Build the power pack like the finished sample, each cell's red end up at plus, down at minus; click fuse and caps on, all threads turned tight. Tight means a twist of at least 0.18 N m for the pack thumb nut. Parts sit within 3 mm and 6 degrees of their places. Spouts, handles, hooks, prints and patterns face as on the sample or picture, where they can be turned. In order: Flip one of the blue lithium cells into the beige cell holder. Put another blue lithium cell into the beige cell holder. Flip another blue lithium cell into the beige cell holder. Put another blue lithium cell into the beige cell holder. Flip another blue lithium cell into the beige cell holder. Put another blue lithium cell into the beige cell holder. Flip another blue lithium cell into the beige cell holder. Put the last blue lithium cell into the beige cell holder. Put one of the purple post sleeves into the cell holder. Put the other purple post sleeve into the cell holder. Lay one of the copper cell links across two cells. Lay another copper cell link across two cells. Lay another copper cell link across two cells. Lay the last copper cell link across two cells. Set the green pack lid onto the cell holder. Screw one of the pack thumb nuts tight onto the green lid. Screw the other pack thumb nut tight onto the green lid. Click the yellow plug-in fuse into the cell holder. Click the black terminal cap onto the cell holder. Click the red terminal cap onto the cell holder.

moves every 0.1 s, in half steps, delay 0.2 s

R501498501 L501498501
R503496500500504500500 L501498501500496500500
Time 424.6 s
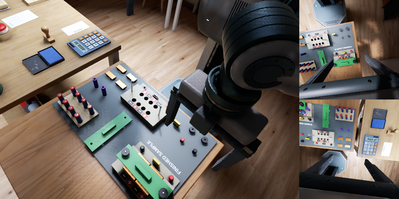C555 R479586412500600500432500573128e455533492 L532595287500600500568500427128e616541281

R501492499500510500500 L501498501500488500500
R501492496500522500500 L501500501500476500500
R498494490500534500500 L502500504500466500500
R495504479500544500500 L500502506500456500500
R490516466500550500460 L499502507500452500460
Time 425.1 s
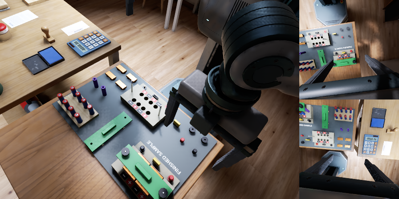C555 R479585411500600500437500578128e455533491 L532595287500600500573500432128e616540281

R485532451500552500460e495494455 L499506510500448500460
R479544434500554500460 L496508513500448500460
R475558418499554501460 L496510516500446500460
R469572404499554501460 L494512519500446500460
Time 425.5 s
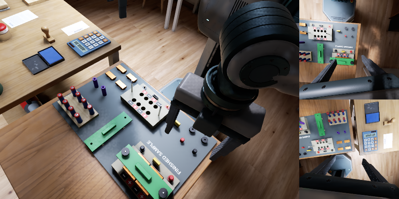C555 R477588406500600500459500591083e454532485 L532596288500600500588500453077e615540282

R466582392499552501481 L494514521499446501486e492494503
R463590387499550501500 L492516523499448501500e489496503
R463592384499548501500 L493516526500448500500e490492505
R462594381499548501500 L493516526501448501500
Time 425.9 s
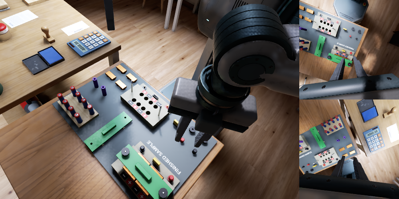C555 R472599391501600501486499599034e452534471 L530598291500600500598500480034e614539282

R462594381499548501500e499540383 L491516527501446501500
R462596381499548501500e505542382 L491518524500446500500
R464596383499550501500 L491518524500446500500
R461596386497550503500 L491516524500448500500
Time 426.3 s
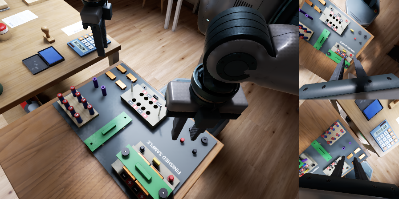C555 R466613373501600501512499599034e452539454 L529601295500600500600500508034e613538283

R466590392497552503500 L492514523500446500500
R468584402497554503500 L494512521500446500500
R474574416499554501500 L495510517500446500500
R479564432499554501500 L496508516500448500500
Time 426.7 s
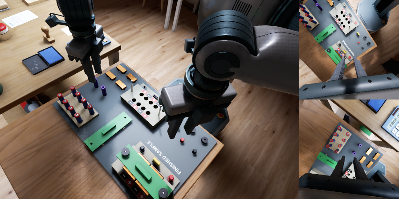C555 R460628355500600501539499592034e454547437 L527604298500600500593500536034e611538283

R484552450499550501500 L496506513501452501500
R490538466497542503500 L498504511500458503500
R494530480497532500500 L499502507499466501500
R497524489 L500500506500476500500
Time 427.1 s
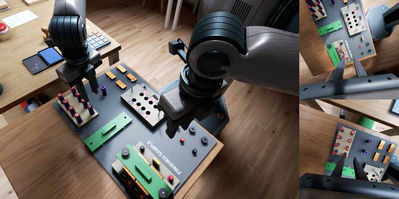C555 R457638345500600501563499578034e457553427 L527606300500600500580500560034e610538284

R497520494 L502498504500484500500
R500514497 L500498503
hold
R501502501
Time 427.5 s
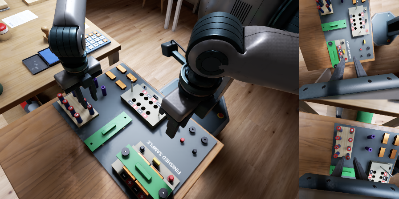C555 R456642343501600500571499571034e457556426 L526606301500600500571500570034e610537284

hold
hold
hold
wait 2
R503496503 L503498503
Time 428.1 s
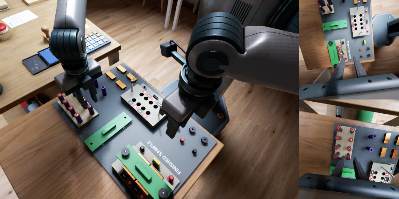C555 R456643342501600500571500571034e457556426 L526606301500600500571500571034e610537284

L502496504e494494503
R503494503
L502496504
hold
R500498503
hold
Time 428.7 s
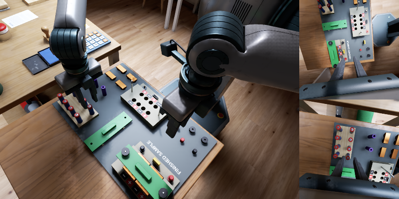C555 R456643343501600500571500571034e457555426 L526606301500600500571500571034e610536284

hold
R500502500
R498510496
R498518493
R498528496500500503500
R500532497e505516486
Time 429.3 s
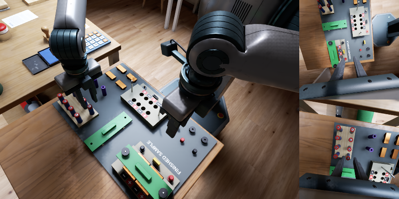C555 R456644342501600500571500571034e457556425 L527606301500600500571500571034e610536284

R500536500e504520487
R501532501500500500500e504518487
R500524503
R500514503
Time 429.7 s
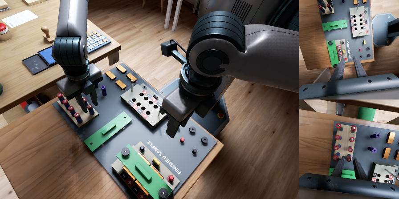C555 R456649341500600500571500571034e457559424 L527606301500600500571500571034e610536284

hold
hold
R501500501500500500466
hold
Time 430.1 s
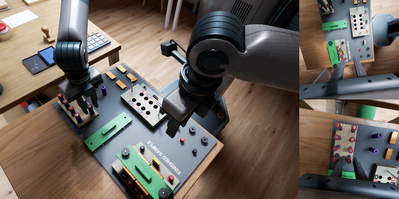C555 R456651342500600500571500571034e457560423 L526606301500600500571500571034e610536284

hold
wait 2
R501486501
R501468501
R503458500496500496500 L500498503503500503500
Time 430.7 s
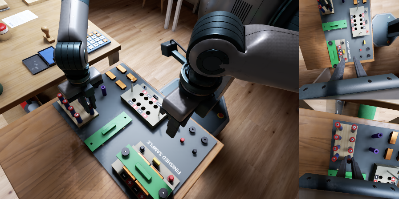C555 R456652341500600500571500571017e458560423 L527606301500600500571500571034e610536284

R506462500488500489500 L499498504509500508500
R508470500479500481500 L495498509515500516500
R513472498472500471500 L491496513524500524500
R517466496466500466500 L485492516530500530500
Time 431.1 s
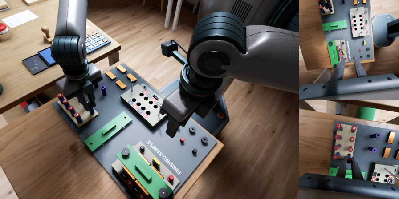C555 R456646341503600498571500571017e456558427 L526606301498600503571500571034e612537283

R521458498463500463500 L483490522534500534500
R527446500462500462500 L478486526537500537500
R531438502462500462500 L473484529538500538500
R534426504462500462500 L469480534538500538500
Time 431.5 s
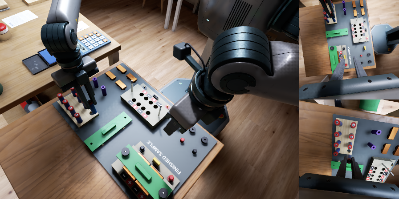C555 R459642341519596481571500571017e451562439 L524605304483597517571500571034e621545279

R539418508462500462500 L463478537538500538500
R540408510462500462500 L462474541538500538500
R544402511462500462500e486530577 L458472543538500538500e525556490
R546398512462500462500 L457470547537500539500
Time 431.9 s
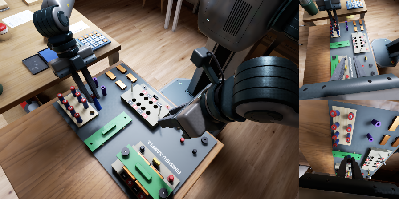C555 R464631341537585462571500571017e447567453 L519602309464586536571500570034e628554277

R547396514462500462500 L455468546537500539500
R547396514460500461500 L457468547538500538500
R549396512460500461500 L455466546538500538500
R546400509461500459500 L457468544538500538500
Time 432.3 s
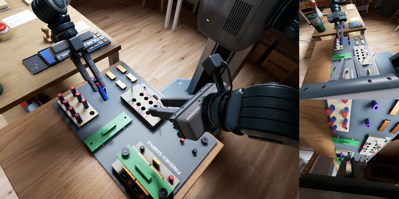C555 R471616342552566447571501570017e446572465 L512598316449568552571500570034e632562276

R544406508463500461500 L459468541538500538500
R540414507462500462500 L463470540538500538500
R538422503462500462500e507564525 L468470535538500538500
R535432500462498462500 L470472532538500538500
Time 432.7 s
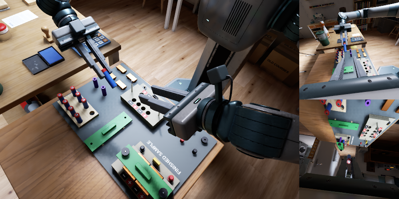C555 R478601344564542436571500570017e446580472 L505593322438545564571500570034e632575275

R534442496462498462500 L474474528538500538500
R529456492466500466500 L481478521535498535500
R526468489472500471500 L486480515531498531500
R522478488479500481500 L489484512524498524500
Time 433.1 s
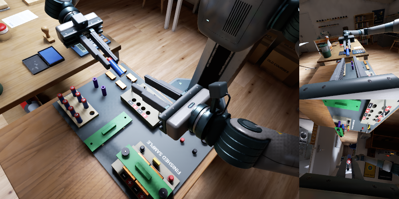C555 R483591343570516430571500571017e448591475 L500589327431519570572500570034e631590277

R521486486488500489500 L491490513
R516492488 L492494512509500508500
R514496491 L495496512
hold
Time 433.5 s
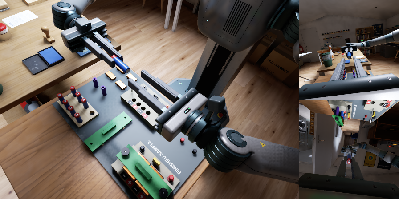C555 R486588341571501429571500571017e449598473 L498588329429502571571500571034e630600279

L499498504
hold
R503498500
hold
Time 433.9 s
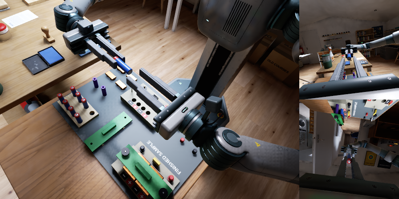C555 R487587340570500429571500570017e449598472 L498587330430500571571500570034e629601280

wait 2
L500498503
L495498509
L487496518e480496501
L476496527e472494501
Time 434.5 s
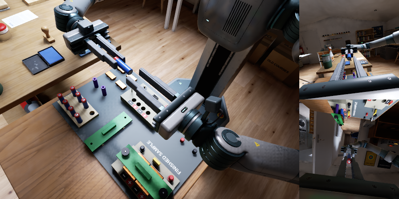C555 R488587340570500429571500570017e449598472 L497587330430500571571500570034e629601280

L470496532
L472498531
L477500525
L488498516
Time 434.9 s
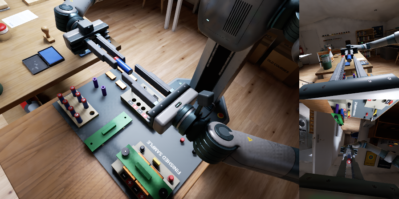C555 R488587340570500429571500570017e449598472 L493587334430500571571500570034e625600280

hold
hold
hold
L501498501500500500466
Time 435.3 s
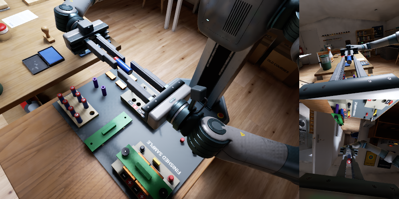C555 R488587340570500429571500570017e449598472 L491587336430500571571500570034e623600280

hold
hold
hold
R503498503500500500517
hold
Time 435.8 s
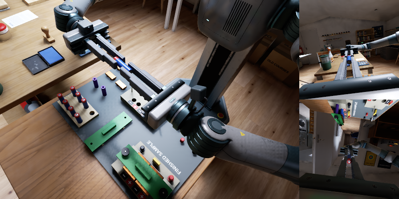C555 R487587340570500429571500570017e449598472 L491587336430500571571500570017e623600280

L501498501
hold
R500498503 L504498498
R486498515 L518498487
R470498532501500501500 L535498467
